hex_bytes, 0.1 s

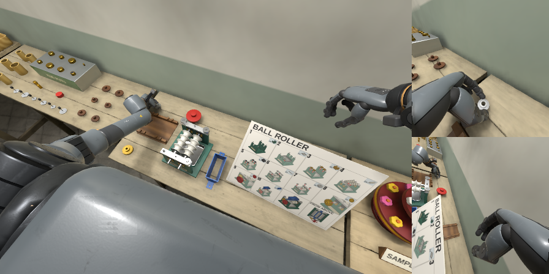R 375 399 292, 1 100 0, -29 0 96, 21, tips 17 28 123, 25 66 125, 6 65 125, -13 40 67. L -271 729 620, 46 85 26, 63 -11 -77, 11, tips 16 -27 123, 25 -64 124, 6 -44 67, -13 -40 58. Base. Head 22 60. Camera 1548, 0 87 50, 100 0 0

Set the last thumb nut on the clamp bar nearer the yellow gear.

800800800800800800C6E80080080080080080080080080080080080082880D7B8800800800FFF80480D8068007F48068007F3804800800800800800800800800
